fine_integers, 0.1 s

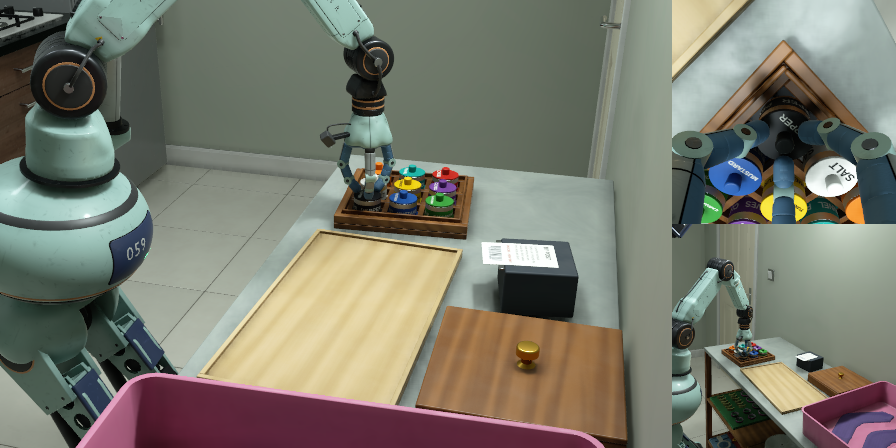R 419 249 866, 1 0 -100, -33 94 0, 28, tips 0 -22 146, 19 11 146, -19 11 146. Base. Camera 764 -1198 1484, -25 87 -42, 96 27 0
41909,24902,86643,-5252,30884,33,2782,0,-2208,14623,1850,1115,14612,-1918,1088,14634,0,0,0

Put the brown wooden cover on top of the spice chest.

41952,24758,87563,-5252,30884,34,2829,0,-2219,14623,1860,1131,14608,-1966,1126,14651,2,1,0
